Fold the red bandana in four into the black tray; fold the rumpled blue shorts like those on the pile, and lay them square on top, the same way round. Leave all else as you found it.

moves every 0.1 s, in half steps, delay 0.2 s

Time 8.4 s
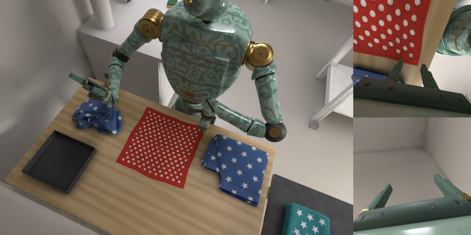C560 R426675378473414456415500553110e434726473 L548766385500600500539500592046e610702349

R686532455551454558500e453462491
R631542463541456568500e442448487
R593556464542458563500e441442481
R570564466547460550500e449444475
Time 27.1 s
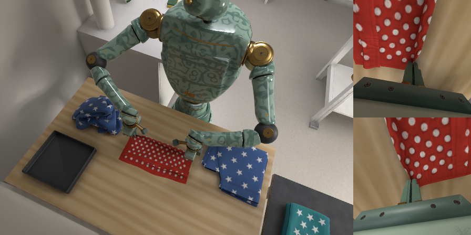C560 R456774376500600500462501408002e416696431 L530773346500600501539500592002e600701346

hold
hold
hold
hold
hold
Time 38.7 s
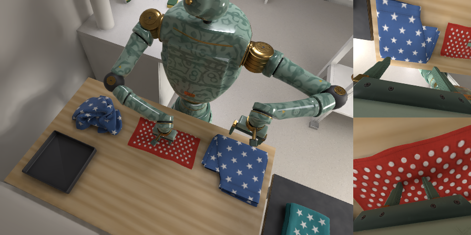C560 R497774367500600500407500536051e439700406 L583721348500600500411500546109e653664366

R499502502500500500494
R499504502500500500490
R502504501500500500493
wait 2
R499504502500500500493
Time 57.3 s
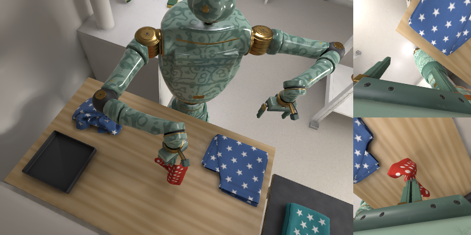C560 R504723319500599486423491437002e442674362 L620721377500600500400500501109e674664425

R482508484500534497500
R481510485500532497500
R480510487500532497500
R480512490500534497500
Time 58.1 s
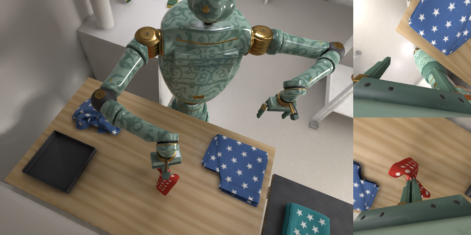C560 R496728313496599486401494486002e440674363 L620721377500600500400500501109e674664425

R471520495498528499500
R463530499498522499500
R455536502498514499500
R449538506497510500500
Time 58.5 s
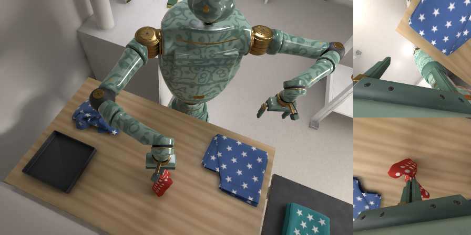C560 R490733312494599487400495503002e437675365 L620721377500600500400500501109e674664425

R448540508497508500500
R448540505497506500500
R448540505497506500500
R448540505498506499500
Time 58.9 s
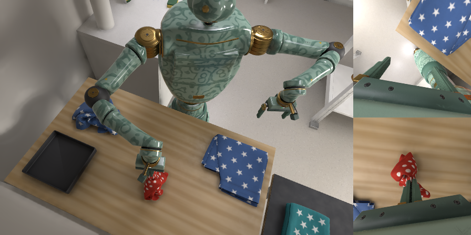C560 R479742313493599485401495510002e430679370 L620721377500600500400500501109e674664425

R448540505498504499500
R448540505497504500500
R446540503497506500500
R446540503497506500500
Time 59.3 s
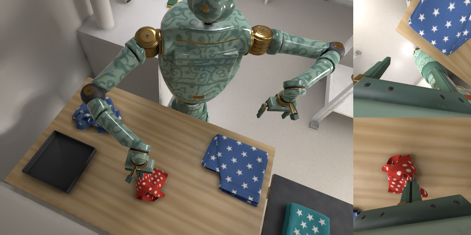C560 R468751314493599484401495513002e425683376 L620721377500600500400500501109e674664425

R447538506497506500500
R447536506498506499500
R444536507498506499500
R444534507497506500500
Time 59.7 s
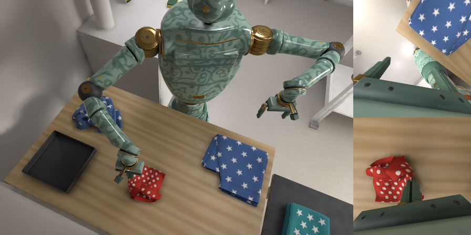C560 R456759315493598483402496518002e421685381 L620721377500600500400500501109e674664425

R441530507497506500500
R441528507497506500500
R437524509497506500500
R439520510497506500500
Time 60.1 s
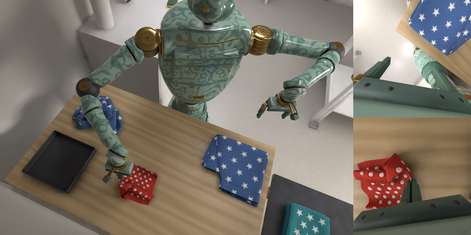C560 R443767316492598482403496522002e417687387 L620721377500600500400500501109e674664425

R436514510497510500500
R437510512497510498500
R442508513497510498500
R450506512497508500500
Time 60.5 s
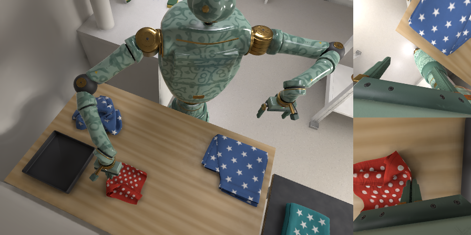C560 R430770318492598480404498528002e413687392 L620721377500600500400500501109e674664425

R461504510497506500500
R472500506498506499500
hold
R496500502
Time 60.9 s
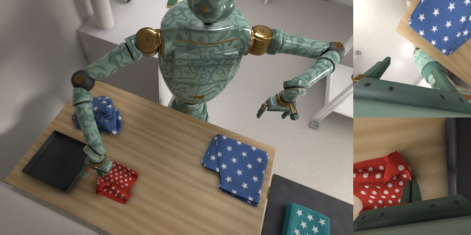C560 R421771320491597479406499533002e411686395 L620721377500600500400500501109e674664425

hold
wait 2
R496502502
R493506502500500500519
R491506505
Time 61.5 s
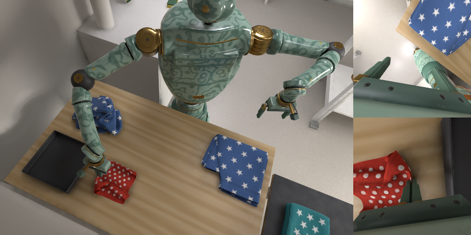C560 R420771320491597479406499533002e411686395 L620721377500600500400500501109e674664425

R487504507500500500540
R481498508500500500526
R480492509500500500506
R485480509
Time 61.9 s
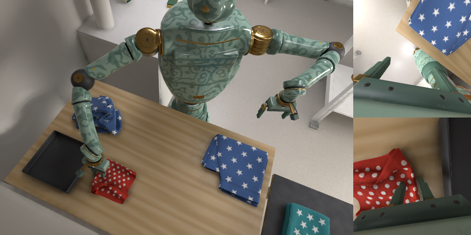C560 R418772322492597479406499533047e410685396 L620721377500600500400500501109e674664425

R495464509500498500500
R509444512503488502500
R520430516505478504500
R535432527506470505500
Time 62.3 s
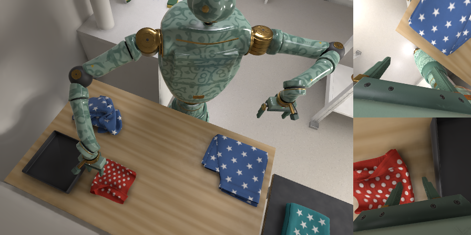C560 R416765324491598480405498530051e408681400 L620721377500600500400500501109e674664425

R545440540509466505503
R548452548509464505500
R547464553508464503500
R546474552508462503500
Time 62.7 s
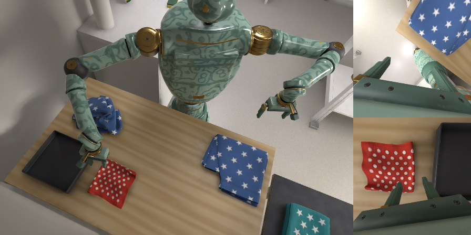C560 R423753330492598482401494510054e404675405 L620721377500600500400500501109e674664425

R541484548508462503500
R533494539508464503500
R522498527508466503500
R510500516504478501500
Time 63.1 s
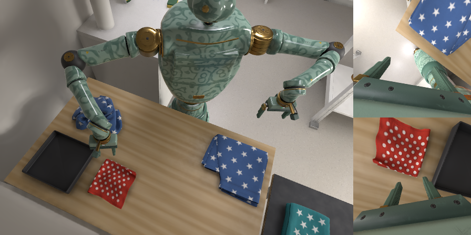C560 R432748341494599485402491481054e402673410 L620721377500600500400500501109e674664425

hold
hold
hold
R501500498
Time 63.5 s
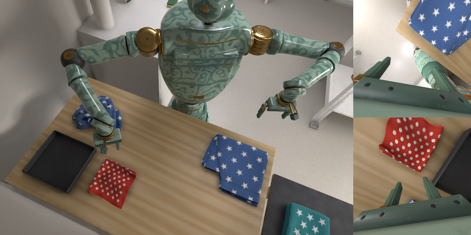C560 R434748343495599487405491469054e402672410 L620721377500600500400500501109e674664425

R504500498 B500500499
R505498497500498500500 B500500497
R507498495 B500500495
R509500492500498500500 B500500494
R510500490500498500500 B500500493
